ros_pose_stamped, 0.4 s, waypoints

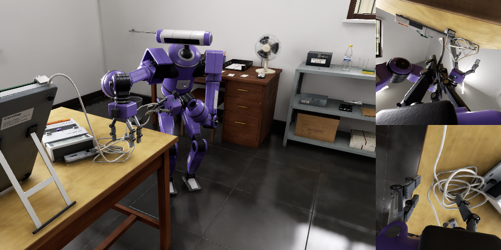R 736 -439 847, 10 -4 -99, -62 -79 -3, 96. L 485 -287 874, 31 -95 -5, 79 29 -53, 0. Camera 1815 -474 1376, -88 26 -40, 28 96 1
right_pose: {position: {x: 0.7359, y: -0.4390, z: 0.8472}, orientation: {x: 0.943, y: -0.327, z: 0.056, w: 0.002}}
right_gripper: {position: 0.0965}
left_pose: {position: {x: 0.4850, y: -0.2875, z: 0.8735}, orientation: {x: 0.245, y: 0.683, z: -0.542, w: 0.424}}
left_gripper: {position: 0.0000}

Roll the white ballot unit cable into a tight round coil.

right_pose: {position: {x: 0.7358, y: -0.4394, z: 0.8142}, orientation: {x: 0.945, y: -0.327, z: 0.026, w: 0.001}}
left_pose: {position: {x: 0.4849, y: -0.2875, z: 0.8737}, orientation: {x: 0.245, y: 0.683, z: -0.542, w: 0.424}}
